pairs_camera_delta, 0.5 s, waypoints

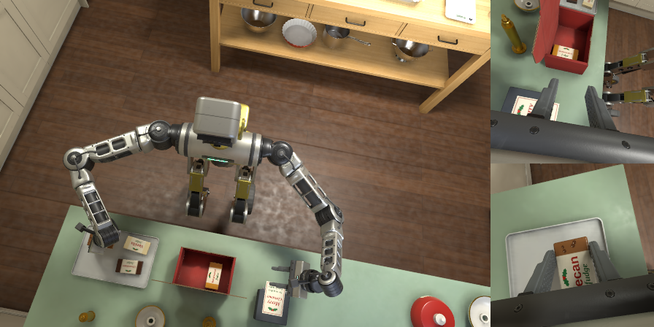R -588 295 1295, -58 23 78, 14 -92 37, 49. L 100 385 1134, -74 13 66, 18 -91 37, 40. Base. Camera 1428, 8 -36 -93

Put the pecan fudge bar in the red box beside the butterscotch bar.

R: position x=+154 y=+31 z=-46 rotation rx=+2.3 ry=-11.4 rz=-27.9 grip=-3 | L: position x=+0 y=+0 z=+0 | base forward=+0 left=+0 turn_left=+0.0
